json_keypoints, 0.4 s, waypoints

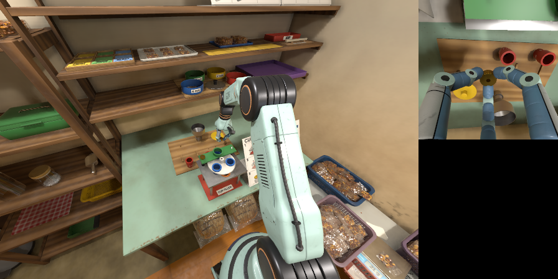R 565 -138 1000, 0 7 -100, 48 88 7, 20, tips 0 -17 146, 15 9 146, -17 9 146. Base. Head -24 44. Camera 43 176 1576, 65 -30 -70, -41 -91 0
{"arm": {"points": [564.7, -146.6, 1119.8, 555.7, -155.2, 998.8, 574.7, -120.3, 1001.5], "thumb": [0.0, -17.4, 146.0], "index": [15.0, 8.7, 146.0], "middle": [-16.6, 9.4, 146.0]}, "base": [0.0, 0.0, 0.000], "head": [-0.425, 0.769]}

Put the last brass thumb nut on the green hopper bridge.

{"arm": {"points": [505.3, -153.7, 1166.6, 505.2, -155.6, 1045.9, 510.1, -131.3, 1048.1], "thumb": [0.0, -5.7, 140.1], "index": [-0.6, 0.7, 138.0], "middle": [-0.3, -0.4, 137.1]}, "head": [-0.423, 0.769]}
